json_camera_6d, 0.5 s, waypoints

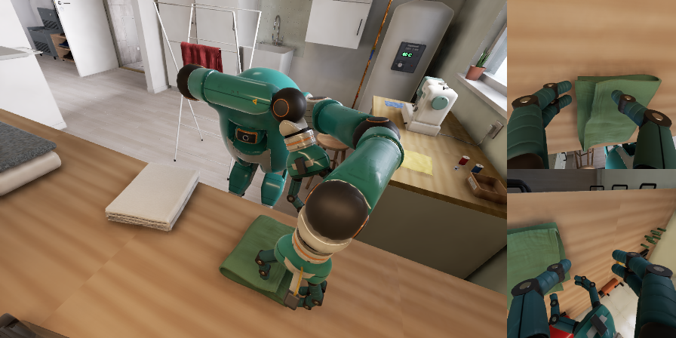R 149 92 490, 34 93 12, 82 -22 -53, 60, tips 0 -39 145, 12 38 146, -12 38 146. L 57 220 436, -18 73 66, -88 -43 22, 58, tips 0 38 145, 12 -37 147, -12 -37 147. Camera 483, 8 -80 -60
{"right": {"position": [0.149, 0.092, 0.490], "rotation": [0.470, -0.281, 0.837, 0.816, -0.224, -0.533], "gripper": 0.060, "thumb": [0.000, -0.039, 0.145], "index": [0.012, 0.038, 0.146], "middle": [-0.012, 0.038, 0.146]}, "left": {"position": [0.057, 0.220, 0.436], "rotation": [-0.445, 0.539, -0.716, -0.876, -0.426, 0.224], "gripper": 0.058, "thumb": [0.000, 0.038, 0.145], "index": [0.012, -0.037, 0.147], "middle": [-0.012, -0.037, 0.147]}}

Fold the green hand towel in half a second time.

{"right": {"position": [0.149, 0.092, 0.490], "rotation": [0.470, -0.281, 0.837, 0.816, -0.224, -0.534], "gripper": 0.060, "thumb": [0.000, -0.039, 0.145], "index": [0.012, 0.038, 0.146], "middle": [-0.012, 0.038, 0.146]}, "left": {"position": [0.055, 0.239, 0.451], "rotation": [-0.445, 0.538, -0.716, -0.877, -0.425, 0.225], "gripper": 0.058, "thumb": [0.000, 0.039, 0.145], "index": [0.012, -0.036, 0.147], "middle": [-0.012, -0.037, 0.146]}}
